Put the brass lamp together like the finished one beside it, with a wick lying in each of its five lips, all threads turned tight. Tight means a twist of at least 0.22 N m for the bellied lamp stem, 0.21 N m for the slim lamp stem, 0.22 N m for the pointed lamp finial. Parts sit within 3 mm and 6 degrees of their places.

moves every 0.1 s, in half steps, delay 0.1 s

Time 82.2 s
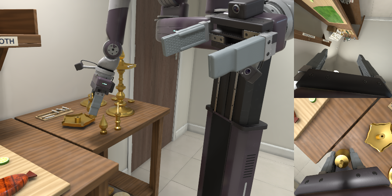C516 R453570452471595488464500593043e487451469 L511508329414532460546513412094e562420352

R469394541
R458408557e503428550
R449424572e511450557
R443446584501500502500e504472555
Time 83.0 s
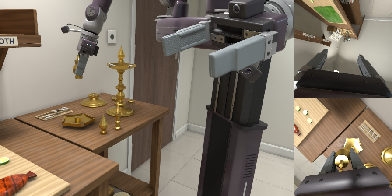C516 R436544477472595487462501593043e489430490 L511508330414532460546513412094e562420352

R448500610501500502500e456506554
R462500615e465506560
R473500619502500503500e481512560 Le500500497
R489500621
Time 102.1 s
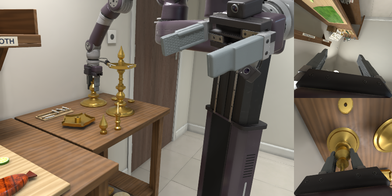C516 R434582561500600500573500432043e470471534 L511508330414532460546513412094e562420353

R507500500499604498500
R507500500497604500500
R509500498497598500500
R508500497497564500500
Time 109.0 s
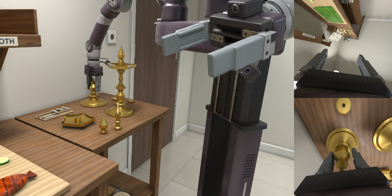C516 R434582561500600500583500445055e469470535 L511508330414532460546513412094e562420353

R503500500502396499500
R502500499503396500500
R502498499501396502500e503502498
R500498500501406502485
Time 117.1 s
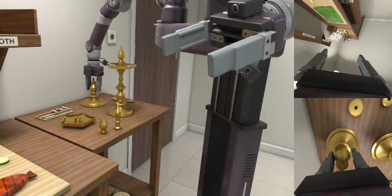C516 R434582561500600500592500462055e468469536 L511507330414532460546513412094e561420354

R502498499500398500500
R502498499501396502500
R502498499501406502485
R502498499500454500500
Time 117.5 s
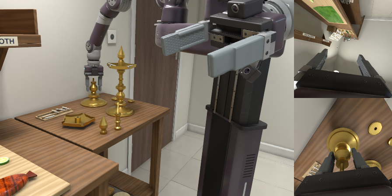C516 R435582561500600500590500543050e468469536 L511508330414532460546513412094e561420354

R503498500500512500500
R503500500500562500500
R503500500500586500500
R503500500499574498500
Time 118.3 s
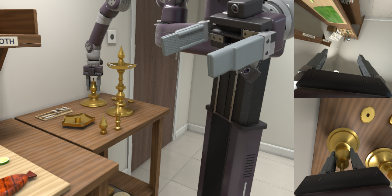C516 R434582561500600500600500491043e468469536 L511508330414532460546513412094e561420354

R503500500500540500500
R504500499500562500500
R506500501498582501500
R506500501498574501500
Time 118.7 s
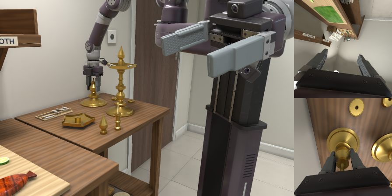C516 R434582561500600500589500455043e467469536 L511508330414532460546513412094e561420354

R506500501499550498500
R506500501499538498500
R506500498500534500500
R506500498500534500500
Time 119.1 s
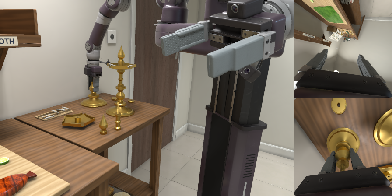C516 R434582561500600500567500426043e467469536 L511508330414532460546513412094e561420354

R506500498499538498500
R506500498497562500500
R506500498497588500500
R506500498497602500500
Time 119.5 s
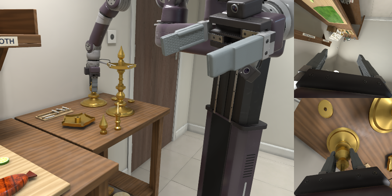C516 R434582561499600500535500406043e467468536 L511508330414532460546513412094e561420354

R506500498497598500500
R506500498497562500500
hold
R505498496499504498500
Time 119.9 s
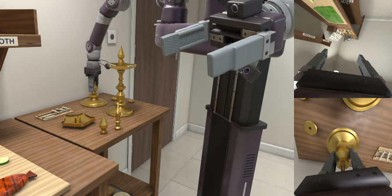C516 R434583562499600500480500402043e467468536 L511508330414532460546513412094e561420354

hold
hold
R505498496499482498512
R505498496499462498500
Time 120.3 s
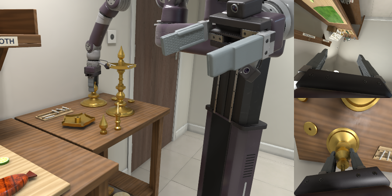C516 R434583562500600500480500402043e467468536 L511507330414532460546513412094e561420354

R503498498500434500500
R502498499501410502500
R501498502503398500500
R501498502502398499500
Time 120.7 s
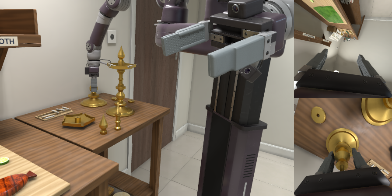C516 R435582561500600500532500405055e467468536 L511508330414532460546513412094e561420354

R502500499502398499500
R502500499503396500500
R500498500501396502500
R500496500500396500500
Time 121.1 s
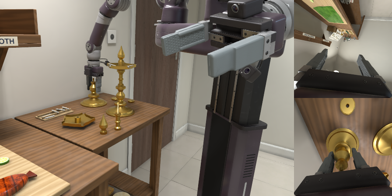C516 R435583561500600500588500453055e467468536 L511508330414532460546513412094e561420354

R500498500502396499500
R500498500503396500500
R500498500501396502500
R502498499501408502485
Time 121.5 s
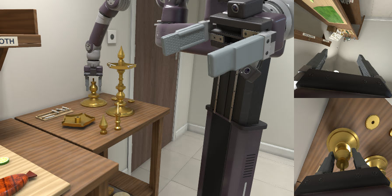C516 R434583561500600500599500517055e467468536 L511507330414532460546513412094e561420354

R503500500500456500500
R503498500500512500500
R503498500500560500500
R503498500500584500500
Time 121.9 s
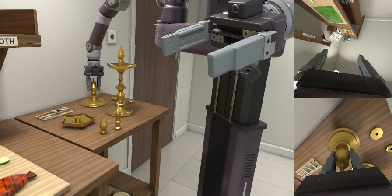C516 R434583561500600500588500548043e467468537 L511508330414532460546513412094e561420354

R503498500500574500500
R503498500498552501500
R503498500498538501500
R503498500500534500500
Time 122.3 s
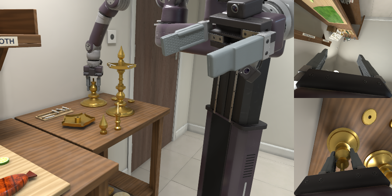C516 R434583561500600500600500497043e467468537 L511508330414532460546513412094e561420354

R503498500500534500500
R503498500500538500500
R504500502499562498500
R506500501497588500500
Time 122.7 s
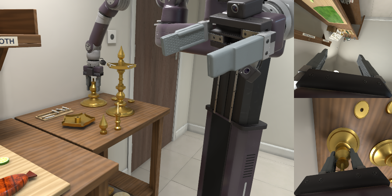C516 R434583561500600500595500470043e466468537 L511508330414532460546513412094e561420354

R506500501497600500500
R506500501499602498500
R506500498499604498500
R506500498497604500500
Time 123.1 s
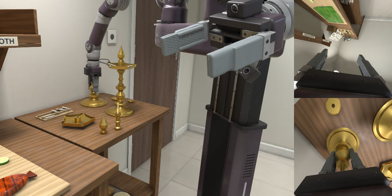C516 R434583561500600500552500415043e466468537 L511508330414532460546513412094e561420354

R506500498497604500500
R506500498497598500500
R508500497497562500500
R508500497499524498500
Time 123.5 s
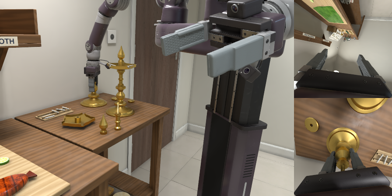C516 R434583562499600500490500400043e466467537 L511508330414532460546513412094e561420354

R508500497499504498500
hold
hold
R502498499500500500500
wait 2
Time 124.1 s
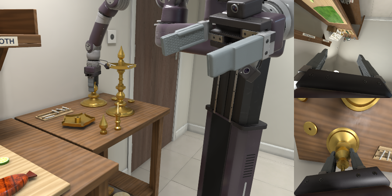C516 R434583562499600500479500402043e466467537 L511508330414532460546513412094e561420354

hold
R505498496499482498512
R505500496499462498500
R506500498500434500500
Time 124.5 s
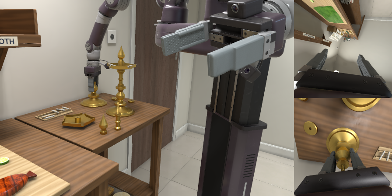C516 R434583561500600500484500401055e466468537 L511507330414532460546513412094e561420354

R503498500503412500500
R502498499503398500500
R502498499502396499500
R500500500502396499500
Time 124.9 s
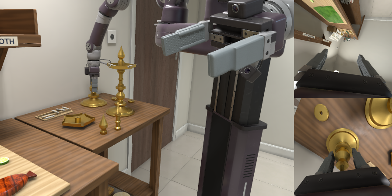C516 R435583561500600500541500409055e466467537 L511507330414532460546513412094e561420354

R500498500500396500500
R500498500501396502500
R501498502501396502500
R503498500503398500500
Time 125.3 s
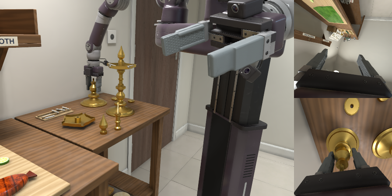C516 R434583561500600499592500462055e466467537 L511508330414532460546513412094e561420354

R502498499503398500500
R500498500502398499500
R500498500502406499485
R500498500500454500500
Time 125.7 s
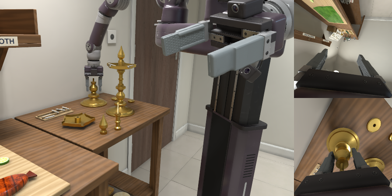C516 R435583561500600500594500534055e466467537 L511508330414532460546513412094e561420354

R502498499498512501500
R502500499498560501500
R502500499500582500500
R503500500500570500500
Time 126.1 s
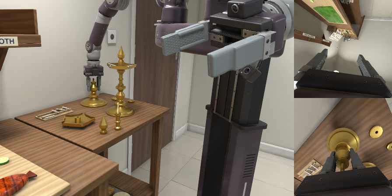C516 R434583561500600499593500537043e466467537 L511507330414532460546513412094e561420354

R503500500498548501500
R503500500498536501500
R503500500500532500500
R503500500500532500500
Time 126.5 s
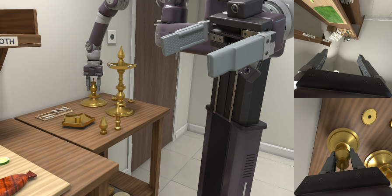C516 R434583561500600499600500500043e466467537 L511508330414532460546513412094e561420354

R504500499500536500500
R504500499500558500500
R504500499500582500500
R504500499497596500500
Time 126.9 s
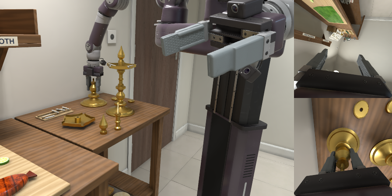C516 R434583561500600500596500473043e466467537 L511508330414532460546513412094e561420354

R504500499497598500500
R504500499497598500500
R506500498497598500500
R506500498497598500500
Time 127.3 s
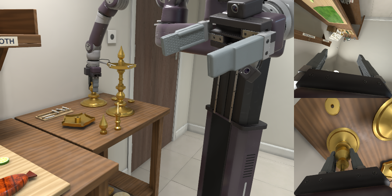C516 R434583561499600500551500414043e465467537 L511508330414532460546513412094e561420354

R506500498497592500500
R506500498499560498500
hold
R506500498499504498500
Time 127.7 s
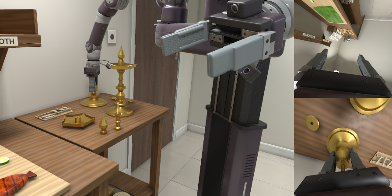C516 R434583562499600501493501400043e465467537 L511508330414532460546513412094e561420354

hold
R502498499500500500500
hold
hold
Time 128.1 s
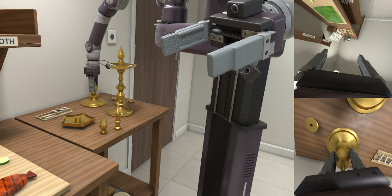C516 R434583562500600501490501400043e465467537 L511508330414532460546513412094e561420354

hold
R503498498499482498512
R506500498499462498500
R506500498500436500500
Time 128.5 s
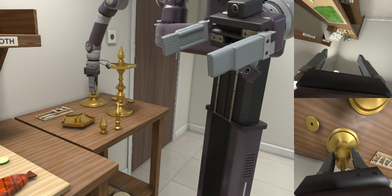C516 R434583561500600500495500400051e465467537 L511507330414532460546513412094e561420354

R503498498501414502500
R500498500501404502500
R500498500502402499500
R500498500502402499500
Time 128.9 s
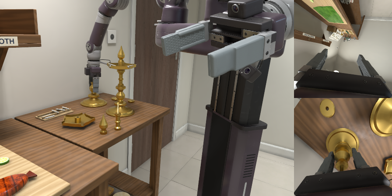C516 R435583561500600500556500417055e465467538 L511508330414532460546513412094e561420354

R502498499502402499500
R503498500503402500500
R503498500501402502500
R500498500500402500500
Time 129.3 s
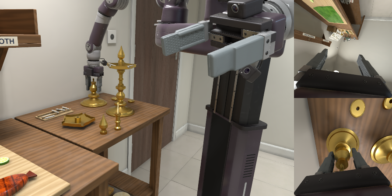C516 R435583561500600500597500474055e465467538 L511508330414532460546513412094e561420354

R500500500502402499500
R500500500503402500500
R502498499501408502500
R502498499500442500500
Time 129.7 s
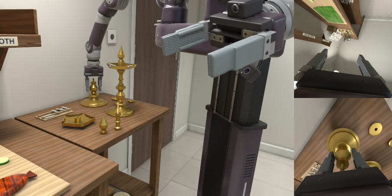C516 R434583561500600500593500536055e465467538 L511507330414532460546513412094e561420354

R503498500500478500500
hold
R502498499500500500460
R502498499500502500460
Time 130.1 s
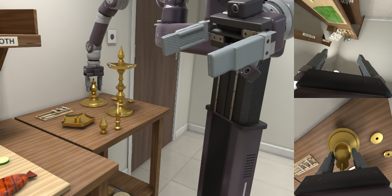C516 R435583561500600500581500559055e465467538 L511507330414532460546513412094e561420354

R500498500500502500460
R500498500500500500490
R500498500500500500490
R500498500500506500490
R500498500500512500500
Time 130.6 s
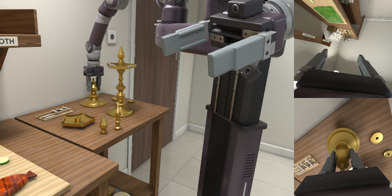C516 R435583561500600500581500559043e465467538 L511508330414532460546513412094e561420354

R501498502500514500500
R501498502500514500500
R501498502500514500500
R501498502500516500500
